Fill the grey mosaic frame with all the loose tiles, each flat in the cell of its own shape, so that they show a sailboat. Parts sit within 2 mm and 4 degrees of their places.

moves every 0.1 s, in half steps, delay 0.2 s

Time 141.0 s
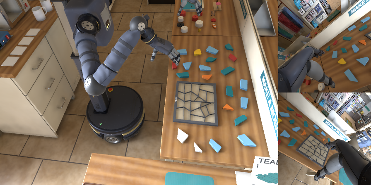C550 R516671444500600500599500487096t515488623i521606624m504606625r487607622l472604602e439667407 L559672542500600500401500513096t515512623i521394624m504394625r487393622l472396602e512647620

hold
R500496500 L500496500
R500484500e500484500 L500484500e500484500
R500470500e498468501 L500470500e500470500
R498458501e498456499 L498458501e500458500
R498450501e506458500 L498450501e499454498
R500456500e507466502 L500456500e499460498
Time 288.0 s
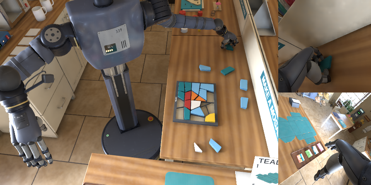C550 R418641325500600500537500407096t515488623i521606624m504606625r487607622l472604602e347637374 L630742542503600500402503482019t517478606i517431607m506457571r490460563l479460557e528675534

L499484498500502500500m500500497r500500497l500500498
L490474486500512500500
L475466470502526499500m500500497r500499498l500499498
L449468443502552499500e449496512
L428478418502574499500e435512499
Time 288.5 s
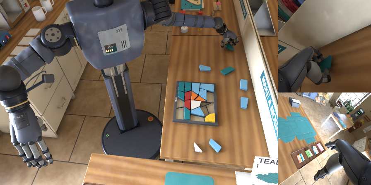C550 R418641325500600500537500407096t515488623i521606624m504606625r487607622l472604602e347637374 L630739541502600500401502486018t517477607i517431608m506457566r490460559l479460554e526674536

L422488405504584499500m500499498r499499499l500499498e442516493
L422496403504586499500e456506498
L422500403504586499500e467510494
L422500403504586501500m500499500r500499499e479504498
L422500403504586501500
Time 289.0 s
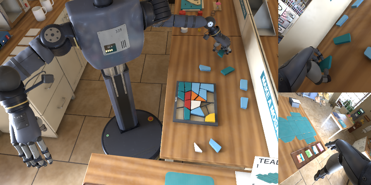C550 R418641325500600500537500407096t515488623i521606624m504606625r487607622l472604602e347637374 L609733517505600503418502557019t517477607i517431608m506456563r490459557l478458551e512674537

L420502404505586503500e504490507
L420502404505586503500e511508493
L420500404505586503500e521508494
L422500403507586502500e538496502
L422500403507586504500
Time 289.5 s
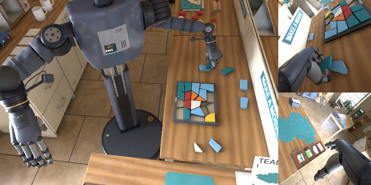C550 R418641325500600500537500407096t515488623i521606624m504606625r487607622l472604602e347637374 L587733490508600504485497599019t517477607i517431608m506455563r490458556l478458551e509675537

L420500406507586504500
L420502404509586504500
L420502404509584504500
L422500403509584504500
L422498403510584506500e615522427
